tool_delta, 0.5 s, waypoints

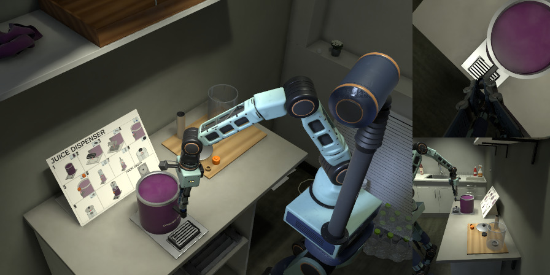R -60 1225 992, -13 99 -4, -27 1 96, 11. Base. Camera 2245, 1 68 73, 100 -2 0

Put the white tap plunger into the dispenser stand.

R497500522500500501489 B500500500
